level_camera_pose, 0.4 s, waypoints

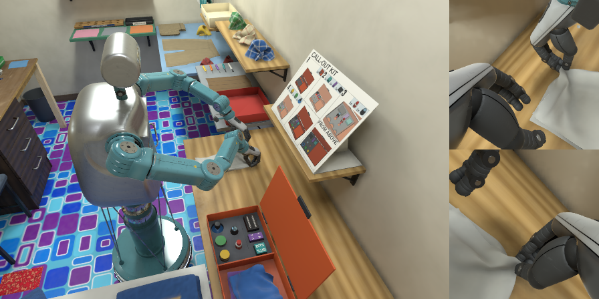R 129 996 1008, -5 100 -1, 97 5 25, 0, tips 12 45 121, 19 55 125, 4 51 122. L 74 951 1127, -2 98 -20, -96 3 26, 44, tips 15 -17 124, 21 -76 125, 4 -76 125. Base. Camera 1012, 0 66 75, 100 0 0
R532749502495600499597505525000t500500500i500500500m500500500 L518738532498598480404503526044t500500500i500500500m500500500 B500500500

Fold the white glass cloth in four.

R531744503495600499594505533000t506520491i501483492m500497498 L518738532498598480404503526043i500501500m500501500
